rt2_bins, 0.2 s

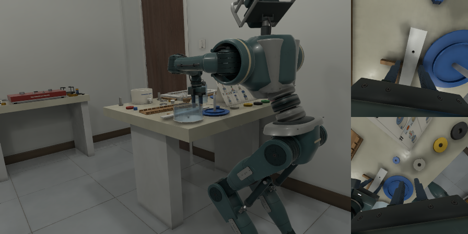R 401 -200 912, 1 0 -100, -65 -76 0, 26. L 498 -35 775, 0 1 -100, -100 1 0, 47. Base. Camera -572 1011 1055, 76 -61 -22, -64 -77 -6

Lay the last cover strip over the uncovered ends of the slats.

0 128 128 128 128 128 128 195 128 128 124 128 128 128 146 128 128 128
